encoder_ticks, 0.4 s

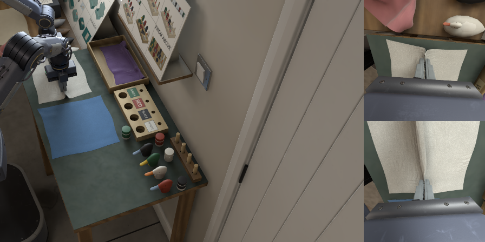R joints -27 52 6 90 -27 53 -33, 455 35 24, 0 0 -100, 99 -10 0, 2. L joints 1 35 4 101 -30 49 -73, 472 206 26, -1 0 -100, 100 -10 -1, 3. Torso joints 445. Base. Camera 93 -1202 1362, 40 50 -76, 85 -52 11
1736,2635,2115,3067,1737,2655,1669,2,2054,2448,2088,3195,1708,2608,1222,3,445,0,0,2048

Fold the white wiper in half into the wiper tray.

1726,2583,2132,3039,1758,2737,1653,1,2042,2391,2108,3167,1735,2697,1203,6,446,0,0,2048
